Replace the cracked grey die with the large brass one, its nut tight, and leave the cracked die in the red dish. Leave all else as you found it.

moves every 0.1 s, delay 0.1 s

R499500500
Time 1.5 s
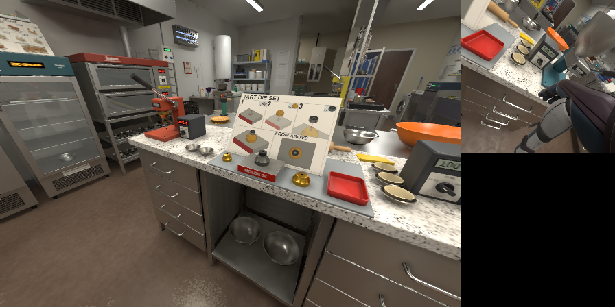C526 R602550278500600500574500567080t513490603i518589604m503590605r489590602l476588586e586508193 E548525

R499498500
R499494501e500495500
R499489501e500489500
R498484501e500483500
R498479500e500480499
R499474500e500478500
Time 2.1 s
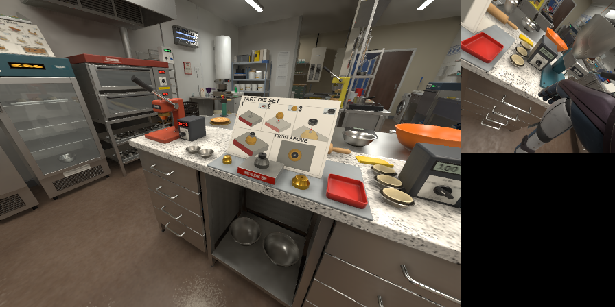C526 R602549278500600500574500567080t513490603i518589604m503590605r489590602l476588586e586507193 E548525

R499472500e499477500
R499475501e500477500
R499476501e500477500
R499476501e500477500
R499477500e500478499
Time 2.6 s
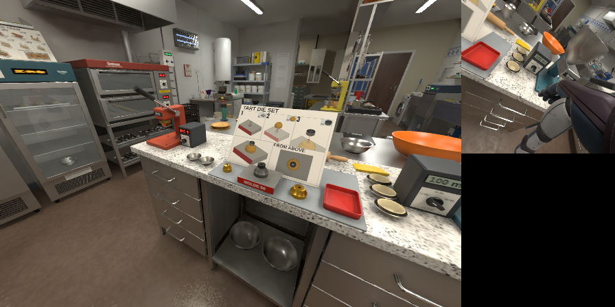C526 R602548278500600500574500567080t513490603i518589604m503590605r489590602l476588586e586508194 E548525

R499477500e500478499
R499478500e501478499
R499477501e500477500
R499477501e500477500
R499477501e500477500
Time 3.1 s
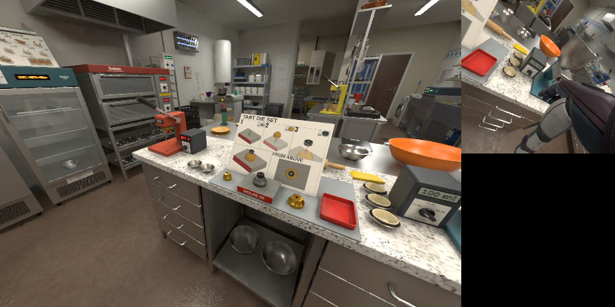C526 R602548278500600500574500567080t513490603i518589604m503590605r489590602l476588586e586507194 E548525

R499477500e501477499
R499476500e500476499
R499475500e500476499
R498477501e500477500
R498477501e501478500
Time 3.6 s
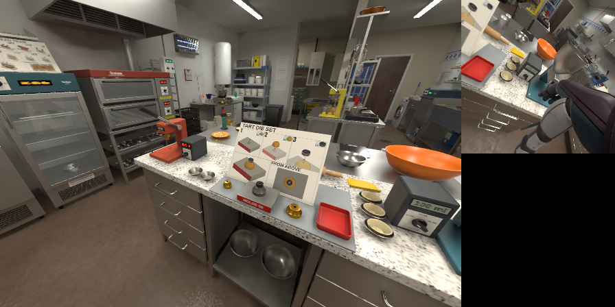C526 R602548278500600500574500567080t513490603i518589604m503590605r489590602l476588586e586507194 E548525

R499478501e500478500
R499477500e500478499
R499477500e500478499
R498478500e501478499
R499482501e501478500
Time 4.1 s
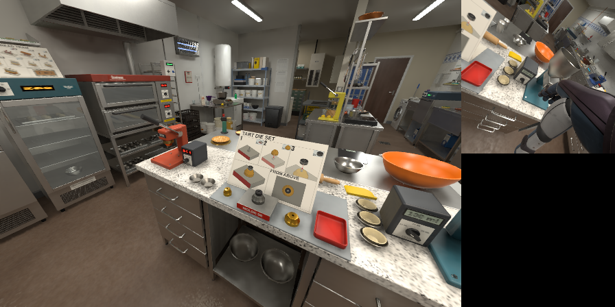C526 R602548277500600500574500567080t513490603i518589604m503590605r489590602l476588586e586508194 E548525

R499488501e501482500
R499494501
hold
hold
hold
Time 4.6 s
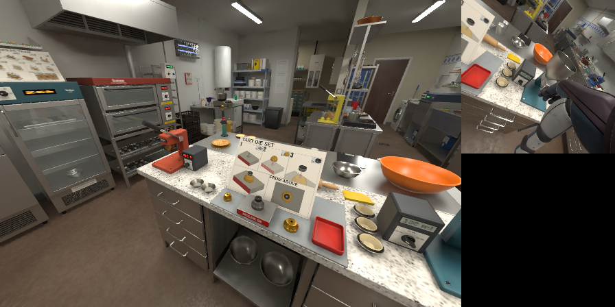C526 R602550278500600500574500567080t513490603i518589604m503590605r489590602l476588586e586508194 E548525

hold
hold
B501505502
B502514506
B503524510
R496499505 B505533513
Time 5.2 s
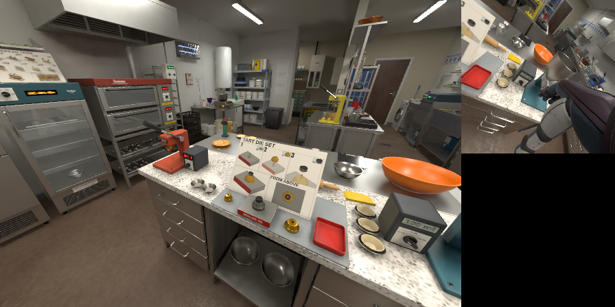C526 R602550278500600501574500567080t513490603i518589604m503590605r489590602l476588586e585508195 E548525

B506542516
B507549520
B507556523
B508562525
B508566527
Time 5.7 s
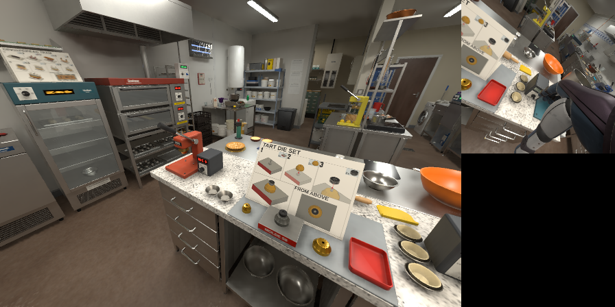C526 R601550278500600500574500567080t513490603i518589604m503590605r489590602l476588586e584508198 E548525

B509569528
B509572529
B509573529
B509572529
B509569528
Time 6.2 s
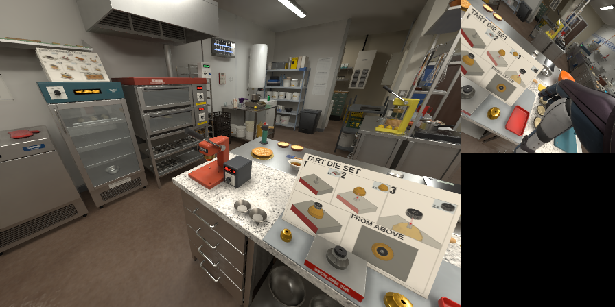C526 R602550278500600500574500567080t513490603i518589604m503590605r489590602l476588586e586508194 E548525

B508566527
B508562525
B507557523
B507549520
B506542517
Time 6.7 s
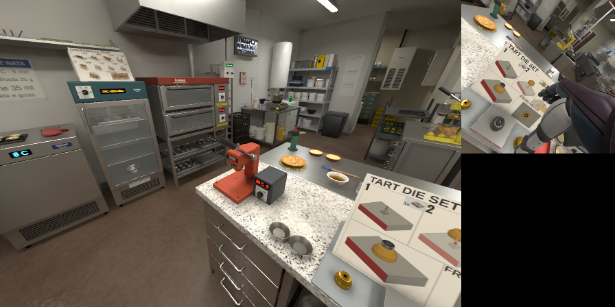C526 R602550277500600500574500567080t513490603i518589604m503590605r489590602l476588586e585508195 E548525

B505533513
B503524510
B502514506
hold
hold
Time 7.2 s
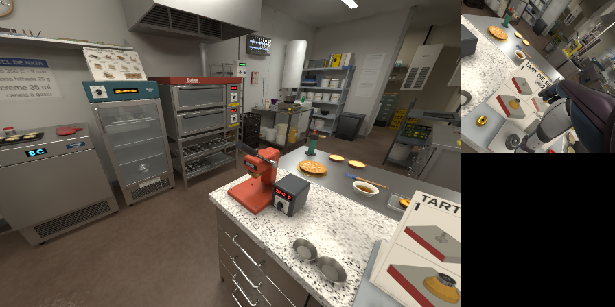C526 R602550277500600500574500567080t513490603i518589604m503590605r489590602l476588586e587508193 E548525

hold
hold
hold
hold
E491501
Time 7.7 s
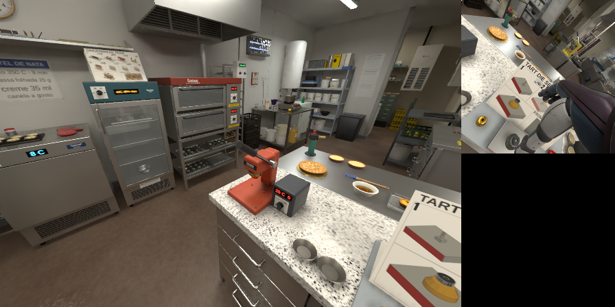C526 R602550278500600500574500567080t513490603i518589604m503590605r489590602l476588586e586508194 E548525

E471505
E442510
E411516
E381520
E357524
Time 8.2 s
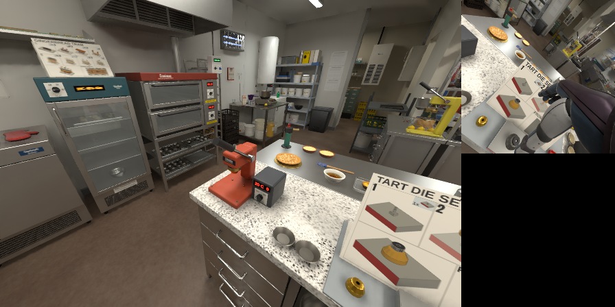C528 R591549295500600500560500580080t513490603i518589604m503590605r489590602l476588586e591507210 E538527

E341527
E334529
E334529
E344527
E362523
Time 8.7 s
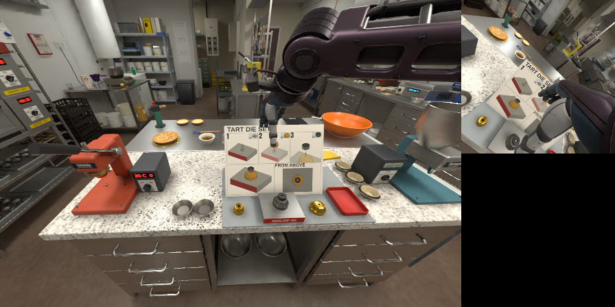C537 R504545339500600500476500597080t513490603i518589604m503590605r489590602l476588586e570504285 E487536

E388519
E419514
E452508
hold
hold
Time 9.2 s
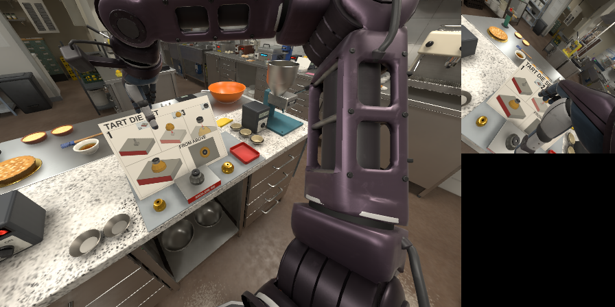C541 R450543327500600500433500574080t513490603i518589604m503590605r489590602l476588586e534502311 E458541

hold
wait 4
Rr500498500
Ri501500500m501500500r500479500l501492504
Ri502500500r501454487l503466504
Rm502500500r502450465l506448486
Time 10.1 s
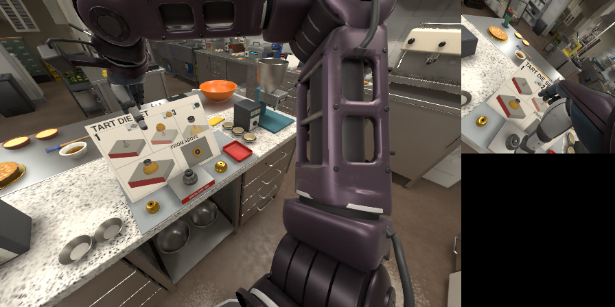C542 R448543326500600500432500573080t513490603i518589604m504590605r489576603l477583588e532502312 E457541

Rr502468455l505457464
Rr501490470l503480463
Rr501499487l500497478
Rr500500496
Rr500500498l500500497
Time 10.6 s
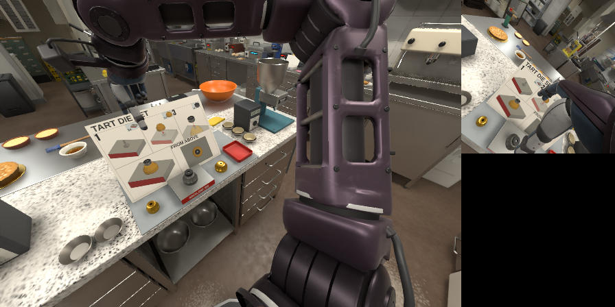C542 R448543326500600500432500573080t513489603i520589604m505590605r492534558l482532553e532502312 E457541

R499503500r500500498
R498510504500499500500r500500499e500509509
R498521509499498499500e499518517
R498532514498497499500e499527524
R499541518498497500500e501536528
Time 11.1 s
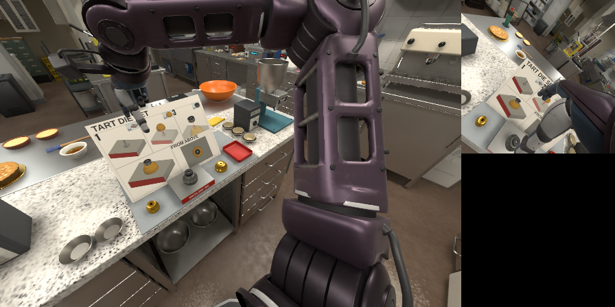C542 R448547328500600499431501572080t513489603i520589604m505590605r492534556l482532550e532505315 E457541

R500548520498498501500e503544530
R504554521e507550529
R508558522499499501500e511553526
R513559522500500501500e515556522
R518556520500502501500e519552515
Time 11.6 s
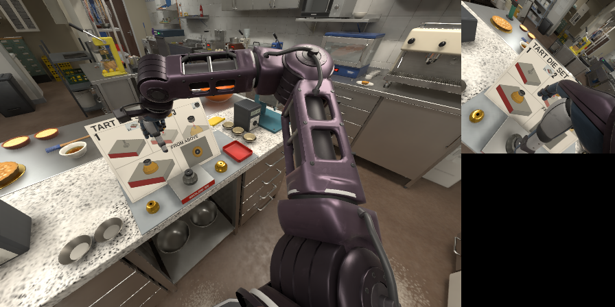C542 R450574339500600496428503569080t513489603i520589604m505590605r492534555l482532550e535531331 E457541

R521552518501503500500e521549510
R522546515502504500500e521542505
R521538513503504500500e521532501
R518529509503503500500e517524499
R513518505502502499500e511517499
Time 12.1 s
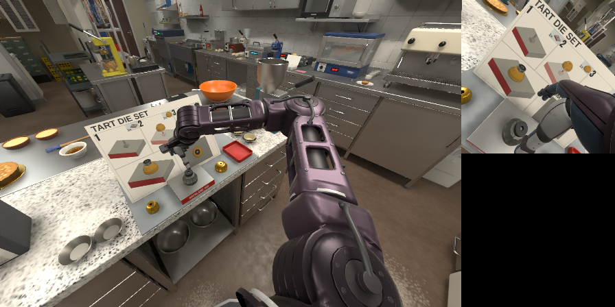C542 R458596347499600498432501573080t513489603i520589604m505590605r492534555l482532550e543548333 E457541

R507509502e508508499
R502503500
hold
R500499499
hold
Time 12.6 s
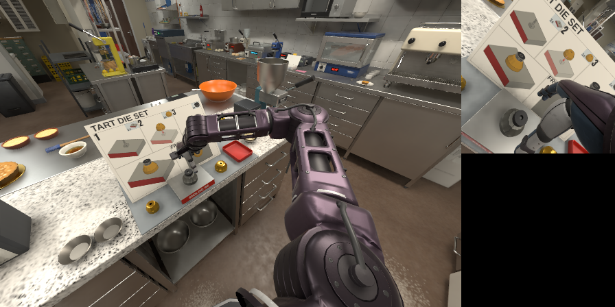C542 R462600349500600500433500574080t513489603i520589604m505590605r492534555l482532550e546552333 E457541

hold
hold
R499499498
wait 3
R499501499500507500500t500510501i500487501m500489500
R499503499500514500500t500512501i500485501m500488500
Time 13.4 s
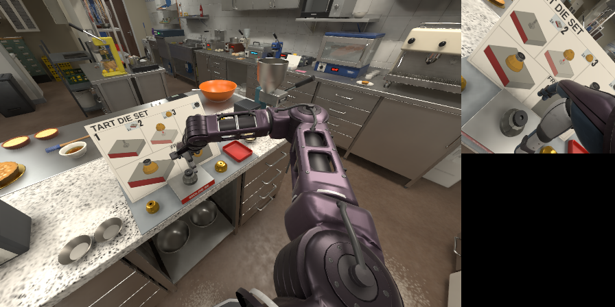C542 R462600349500600500433500574080t513490603i520588604m505589605r492534555l482532550e546552333 E457541

R498505499500519500500t500513501i500487500m500488500
R497505499501519500500t500512500i500490500m500488500e485497503
R498505499501519500500t500506500i500495500m500490500e484491502
R498504499500519500500t500505500i500496500m500495500e483489502
R499504499500520500500t500505500i500498500m500498500e483491502
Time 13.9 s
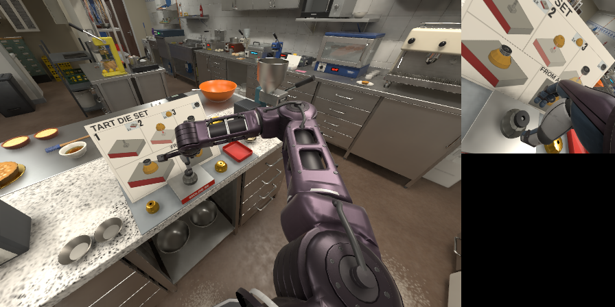C542 R461603349500600500462500593049t513507605i520569605m505569605r492534555l482532550e538549334 E457541

R498505499500519500500t501523497i499489499m500491498r500500498l501501498e481486501
R499506499500519499500t500506500i500496500m500496500r500500499l500500499e477480499
R499505499500519499500t500497500i501502500m500501500r500500501e475475497
R499504499500519500500r500500501l500500501e475477496
R499504499501519500500e474479495
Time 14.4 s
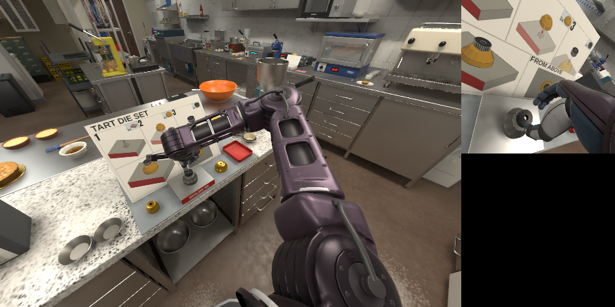C542 R461606349500600500494500600040t513514604i520567605m505567605r492534555l482533550e527541334 E457541

R499504499501519500500t500497500i500501500e475482495
R499504499500519500500e475484494
R499504499500519500500e477488494
R500504499500519499500e476489493
R500505499500519499500e476491493
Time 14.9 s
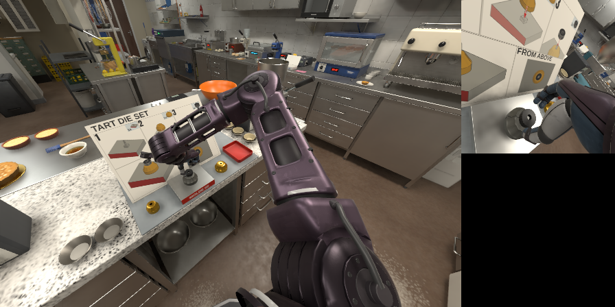C542 R461609350500600500527500596044t513511604i520567605m505568605r492534555l482533550e515534331 E457541

R499505499500519500500e477493493
R499505498500519500500e479495493
R500505498501518500500e480496493
R500506498500514500500e484497494
R500506499500509500500e488500496
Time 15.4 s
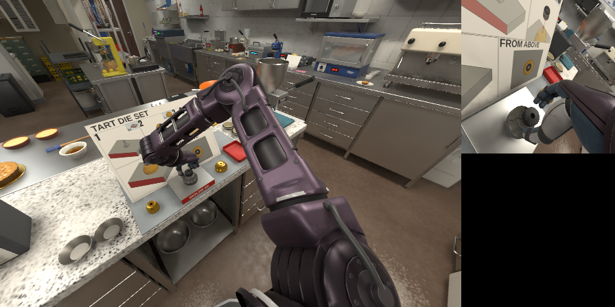C542 R461611350500600500553500585044t513511604i520567605m505568605r492534555l482533550e506531328 E457541

R500504499
hold
R500500498500500500500
R500499498
hold
Rt500506500i500495500m500495500
R499500499e496497498
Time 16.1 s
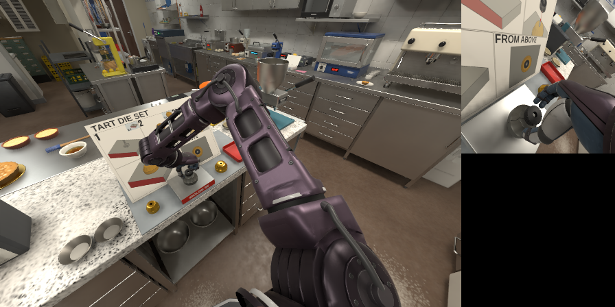C542 R461613350500600500558500582044t513511604i520567605m505568605r492534555l482533550e503531327 E457541

Rt500512500i500488500m500488500e495496497
Rt500503500i500498500m500499500
Rt501513497i499494498m500494498r500500499l500500499
Rt500504500i500499500m500495500r500500501l501500500
Rt500498500i500501500m500496500
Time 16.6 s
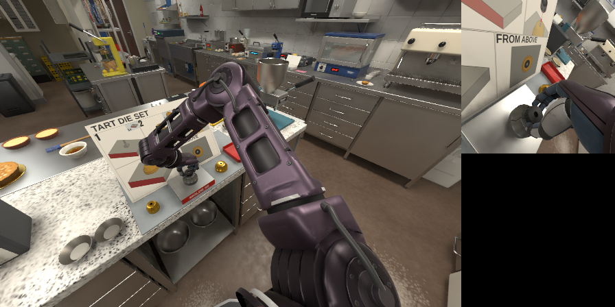C542 R460613350500600500558500582025t513522604i520559605m505559604r492534555l482533550e502530326 E457541

Rt500506499i500497500m500499500r500500499
Rt502519494i499491498m499494497r500500497l500500498
Rt502520494
R500499499500488500500t502520494m500493497r500500497l500500498
R500499499500467500500t502521493i498491497m500492497l500500498
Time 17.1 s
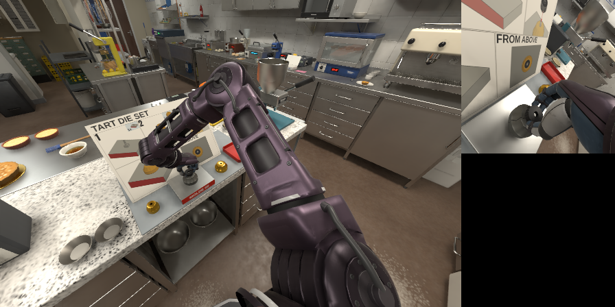C542 R461613350500600500554500584022t513523604i520558605m505558604r492534553l482533548e503530326 E457541

R501499499500450500500t502523492i498489497m500489497r500500498e539498510
R500499498500443500500t502525491i499488497m500488496r500500498l501500498e556515517
R500499498500441500500t503528489i499486496m500487495r500500498e569532519
R499499498500441500500t503530487i498484495m500486494r500500498l500501498e572542515
R499499498500441501500m500485494r500500498l500500498e565539506
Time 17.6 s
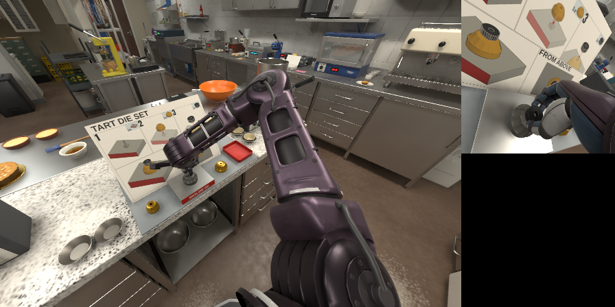C542 R460613349501600499475501597021t513523604i521557605m505557605r492534550l483533546e522534332 E457541

R499499499500442501500r500501498l500500498e553533500
R500499499500446500500l500501499
R499499499500453500500
R499499498500458500500
R499499499500460501500r499501499l500501499e507513500
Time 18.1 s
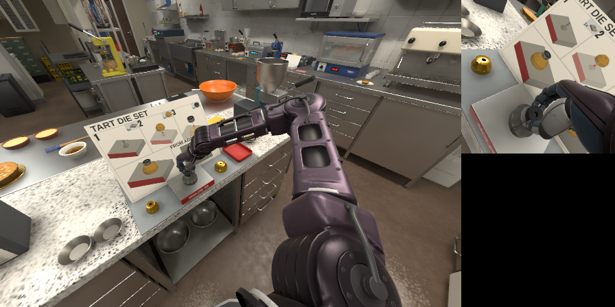C542 R460613349501600500409501541021t513523604i520557605m505557605r492534548l482534543e543546333 E457541

R499499499501460501500e503524502
R499499498500459500500e498530503
R499499498500455500500
R499499498500449500500
R499499497500455501500t501516495i499492498m500493497
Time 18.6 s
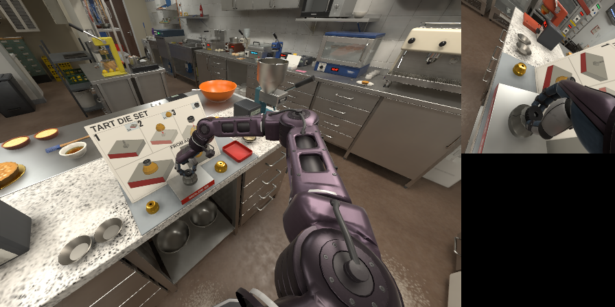C542 R460613350501600500404501472021t513523604i520557605m505557605r491535547l482535543e543556333 E457541

Rt499500500i500499500m500499500
R499499497500504499500t499498500i500502500m500503500
R500499498500532499500t500497500i500505500m500505500
R501500498500547499500t500495499i500506500m500507500r500500501l500500501
R501500498500549500500i500504500m500503500r501498503l501497503e525482494
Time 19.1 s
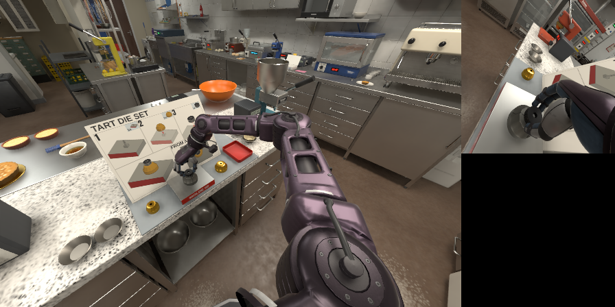C542 R460613350500600500405500468029t513518605i520560605m505560605r491535547l482535543e539558334 E457541

R500499497501545500500t500498500i500501500r500499505l500499503
R499499497500543500500t499500500i500499500m501499500l501498503
R499500497500543500500r500500502l500500504
R500500499500545500500r500500502
R499499500501550501500
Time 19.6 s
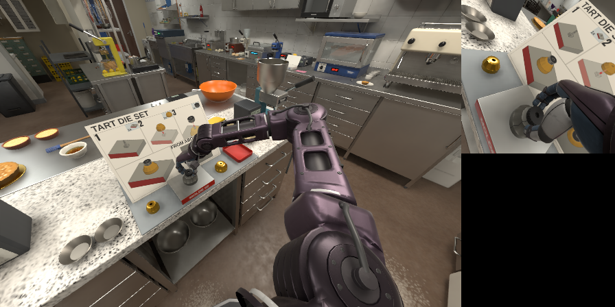C542 R461613349501600500409501542033t513516604i520562605m505562605r492534552l482533548e546552333 E457541

R499499500501556501500r500500502l500500501
R498499499501558500500r500500502l500500501e463498506
R498500499500559500500e450482504
R498500499500559499500e438463498
R500499499501559499500t500504500i500496500m500495500e431451489
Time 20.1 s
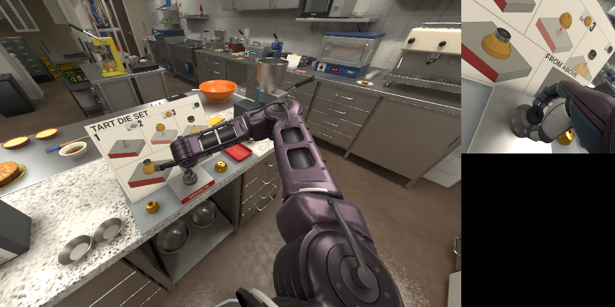C542 R460614349499600499490501599033t512516604i520562605m506562605r492534555l482533550e526546334 E457541

R501498500501560498500e428452480
R501497500501555499500t500504500i500496500m500501500e438464477
R500497499501537499500t500504500i500502500e459479482
R500498498500516499500
Rt500501500i499498500m500497500
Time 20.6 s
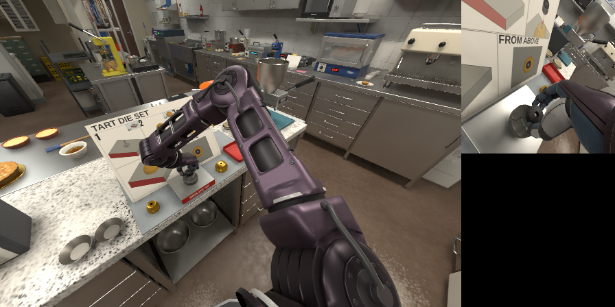C542 R461613350500600500558500582028t513521604i520561605m506562605r492534555l482533550e503531327 E457541

Rt501510497i499491498m499492498r500500499l501500499
Rt502520493i499487497m499488496r500500497l501500498
Rt502524491i499487496m499489496
Rt502524491i498487496l500500498
R500499499500486500500t503525491i498486496m500489496r500500498l500500498e507493500
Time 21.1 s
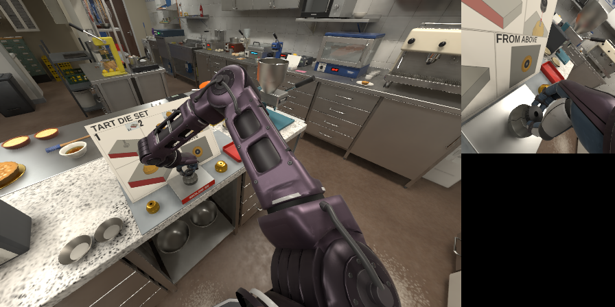C542 R460613350500600500558500581022t512523603i521558605m505558604r492534553l482533548e503531327 E457541

R501499499500465500500i498485496m500488496r500500498
R501499499500448501500t503526490i498485496r500500498l501501498
R500499498500442501500t504528489m500488496r500500498e558513516
R499499498500441500500t503526490r500500498l500500498e568529518
R499499498500441500500t502523491i498486496m501489496r500501498l500500498e572543515
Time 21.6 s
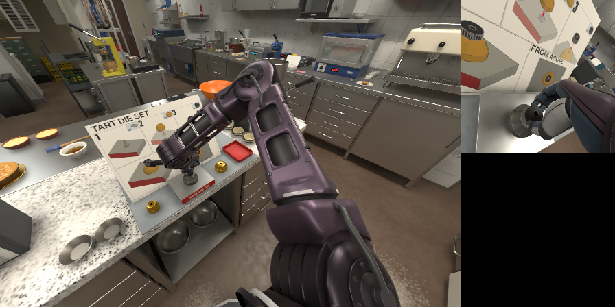C542 R460613349500600500483500599021t513523604i521557605m504557605r492534549l482534545e522534332 E457541

R499499498500441500500t502521492i498487496m501491496e565543507
R500499499500441501500t502519494i498489497m501491497l500501499
R500500499500446501500t502518494m500492497r500501499
R499499498500454500500t502517494i498490497
R499499498500459500500e507504499
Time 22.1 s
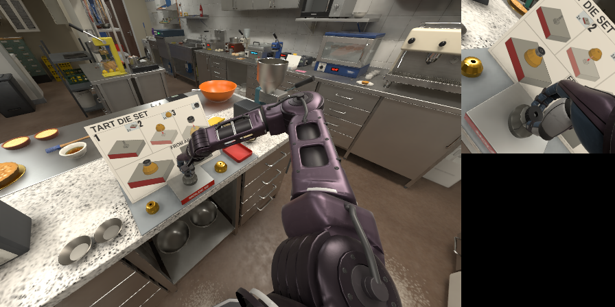C542 R460613349501600500411501545022t512523604i520557605m505558605r492535548l482535543e543545332 E457541

R499499499500461500500t503517495r499501499e505515501
R499499499500461500500t503521493i498489497m500491497e504526502
R499499498500459500500t503525491i498488496m500490496
R500499498500454500500i498487496m500491497
R499499498500447500500t502524492i498488497
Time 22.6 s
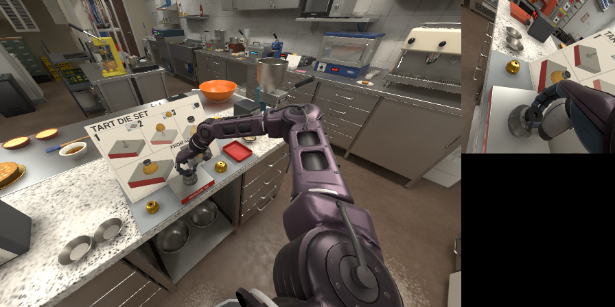C542 R460613350501600500402501479022t513522604i520557605m505557604r491536547l482535543e542554334 E457541

R499499497500457501500t501512497i499494499m500496499
R499499497499477501500t500499500i500499500m500499500
R500499497500507500500t500498500i500502500m500502500
R500500498501535499500t500497500i500504500m500505500
R501499499501548499500i500504500
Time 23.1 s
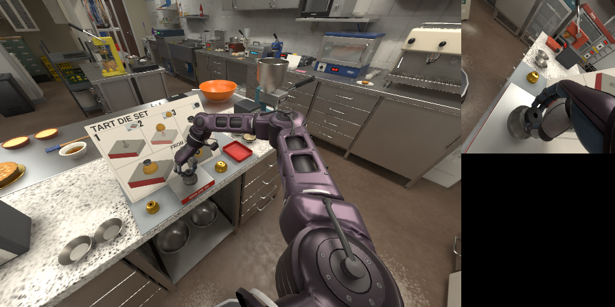C542 R460613349500600500412500453027t513518604i520558605m505557605r491536547l482535543e537557334 E457541

R501499498501549500500m500502500
R500499498501545501500t500498500m500501500r500500501l500499502
R499500497500543501500r500498505l500499503
R499500498500542501500r500499504l501498503e505502499
R499499499500543500500m500501500l501499504
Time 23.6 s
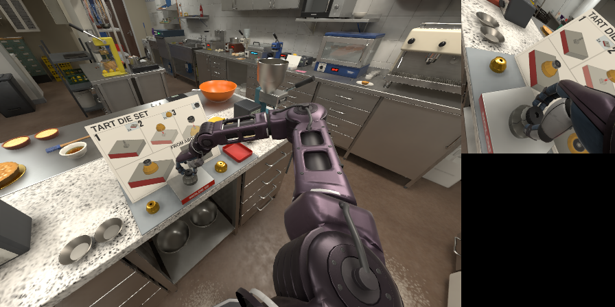C542 R460613349501600500407501536032t513516604i520561605m505561605r491534551l482533546e546552333 E457541

R499499500501549501500i500501500r501498503
R499499500501555501500r501499503
R498499499501559501500l500500502e462494506
R498499498500559500500e449479504
R498500498500559499500r499500501e437460498
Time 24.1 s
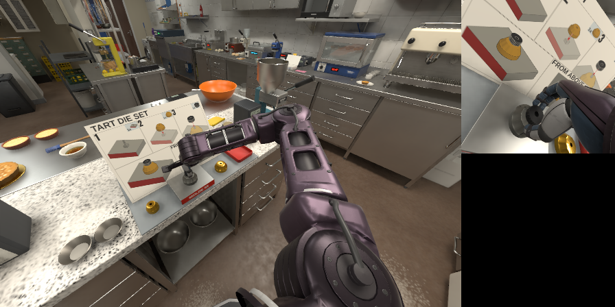C542 R460613349499600499471500596033t513516604i520562605m505562605r492534554l482533549e533550335 E457541

R500500499500559499500t499505500i500495500m500496500r499500502e430450489
R501498501501559498500m500501500e429451480
R501497501501555498500i500495500e438463477
R501497499501536499500t500499500i500499500m501500500e459479482
R501497499500511500500t501509498i499495499m500494499r500500499l500500499
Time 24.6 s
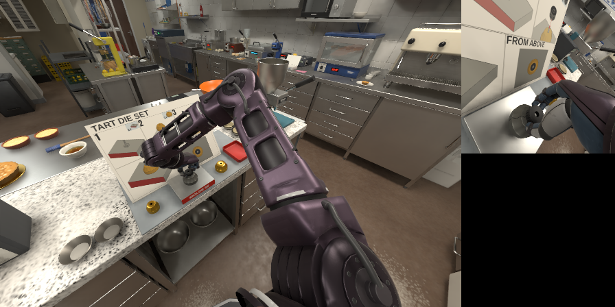C542 R460613350500600500552500585028t512520604i520559606m505563605r491534556l482533550e507534329 E457541

R502498499500480500500t502521494i498489497m500488497r500500497l500500498e509490499
R501499499500456499500t502521493i498488496l501500498
R501499498500444499500t501517494i499491497m500494498r500500497l501501498e546501511
R500499498500440500500t501520493i499490497m500494498l501501498e565522518
R500499498500440501500t501522492i499487496m500491497r500500498e572536517
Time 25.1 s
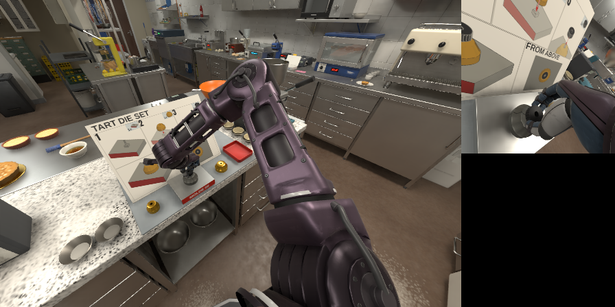C542 R461613350501600500504500600022t514523604i520558605m505558604r491533552l482533547e513529329 E457541

R500498499500440501500t501524491i498486496m500489496r500500498l500500498e572543511
R499498499500440500500t501527489i498484495m500488495r500500498e561539503
R500499499500442500500r500500498l500500498
R500498499501448501500t502529488i497482495m499485495r500501498
R500498499500455501500i497483495l500501498
